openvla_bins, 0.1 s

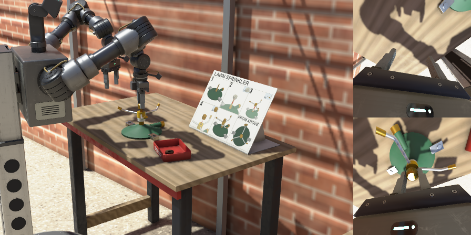R -164 -58 2208, 0 95 32, 36 30 -88, 29. L -327 -169 2410, 0 95 32, -41 29 -87, 81. Base. Camera 1619, 0 -95 -32

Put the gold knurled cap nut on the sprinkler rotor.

128 130 129 128 131 129 0 128 128 128 128 128 128 188 128 128 128
